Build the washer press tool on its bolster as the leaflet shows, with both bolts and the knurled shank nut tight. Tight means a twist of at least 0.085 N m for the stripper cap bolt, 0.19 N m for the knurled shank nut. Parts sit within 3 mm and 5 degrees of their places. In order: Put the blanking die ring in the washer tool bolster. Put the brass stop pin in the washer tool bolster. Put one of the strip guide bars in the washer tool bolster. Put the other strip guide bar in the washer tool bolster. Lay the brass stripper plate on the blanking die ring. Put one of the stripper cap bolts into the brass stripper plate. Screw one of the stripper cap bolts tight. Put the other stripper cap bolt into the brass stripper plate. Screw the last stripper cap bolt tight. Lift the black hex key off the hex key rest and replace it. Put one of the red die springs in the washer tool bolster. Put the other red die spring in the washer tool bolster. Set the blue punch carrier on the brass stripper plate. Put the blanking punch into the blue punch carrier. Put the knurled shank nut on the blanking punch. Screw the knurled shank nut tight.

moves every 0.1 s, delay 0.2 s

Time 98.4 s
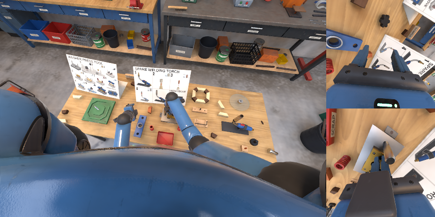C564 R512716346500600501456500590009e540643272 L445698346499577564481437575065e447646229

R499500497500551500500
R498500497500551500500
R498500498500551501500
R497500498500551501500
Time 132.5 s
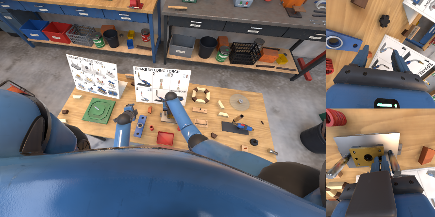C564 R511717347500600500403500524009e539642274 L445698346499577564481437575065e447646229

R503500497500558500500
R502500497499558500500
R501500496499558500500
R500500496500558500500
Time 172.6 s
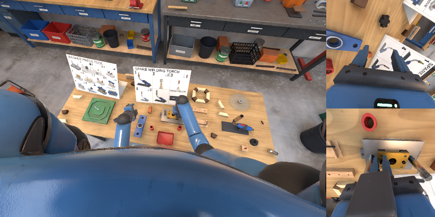C564 R527716340500600500400500497014e547646264 L445698346499577564481437575065e447646229

R500500500500505500500
R499500500500525500500
R497500500500545500500
R497500501500555500500
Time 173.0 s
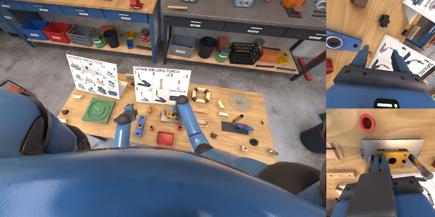C564 R527716340500600500401500514009e547646264 L445698346499577564481437575065e447646229

R497500502500558500500
R498500503500558500500
R498500503500557500500
R499500503500558500500
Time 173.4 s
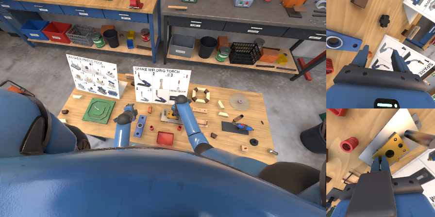C564 R525716341500600500438500578009e546646264 L445698346499577564481437575065e447646229

R500500504500558500500
R501500504500558500500
R501500503500558500500
R502500503500558500500
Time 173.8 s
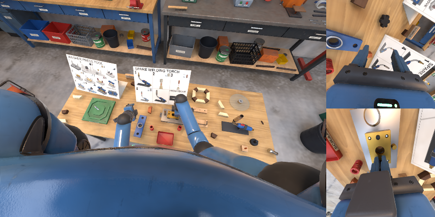C564 R525716342500600500522500598009e546646266 L445698346499577564481437575065e447646229

R503500503500558500500
R503500502500558500500
R504500501500557500500
R504500500500558500500
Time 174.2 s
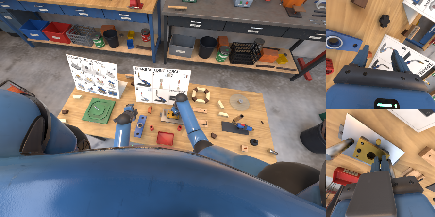C564 R526716344500600500590500544009e546645267 L445698346499577564481437575065e447646229

R504500500500554500500
R502500500500533500500
R501500500500511500500
hold
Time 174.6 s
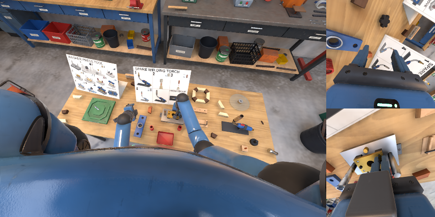C564 R527717344500600500594500465009e546645267 L445698346499577564481437575065e447646229

hold
R500500500501500500514
R500500500501499500505
hold
R500501500500495499500
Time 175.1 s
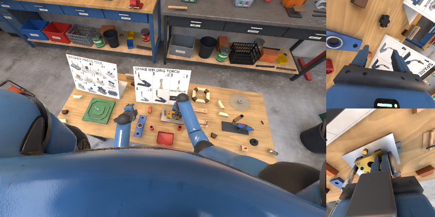C564 R528717344500600500592500461009e546646267 L445698346499577564481437575065e447646229

R501501499499475499500
R499500500500454501500
R498499499500445501500
R497500498500443500500
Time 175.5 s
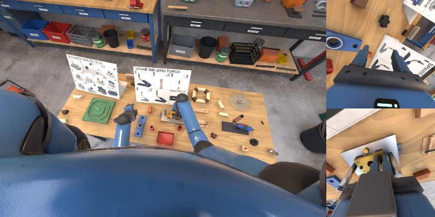C564 R527717344500600500599500488014e546645267 L445698346499577564481437575065e448646229

R497500500500442499500
R497500499500442500500
R498500497500442500500
R499500496500442500500
